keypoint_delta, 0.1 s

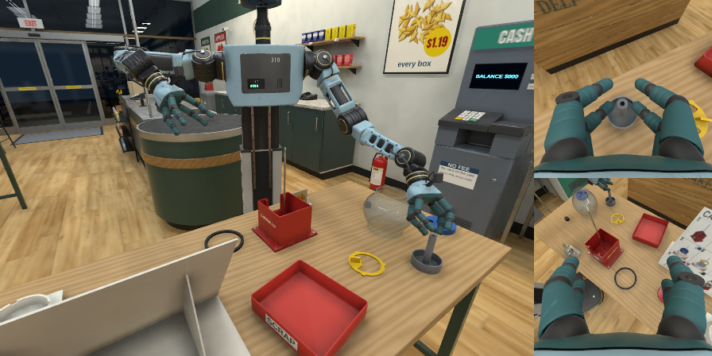R -210 129 735, 68 68 -26, -36 0 -93, 112, tips 19 -66 131, 19 66 131, -19 66 131, -19 -66 131. L 448 393 583, 3 61 -79, -100 0 -3, 27, tips 19 23 131, 19 -21 130, -19 -21 130, -19 21 130. Base. Camera 519, 0 38 92, 100 1 0

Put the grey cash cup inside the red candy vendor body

R500500501500500499500499499t500500500i500500500m500500500r500500500 L500508497494500499507499500t500502501i500495501m500495501r500505501 B500500500
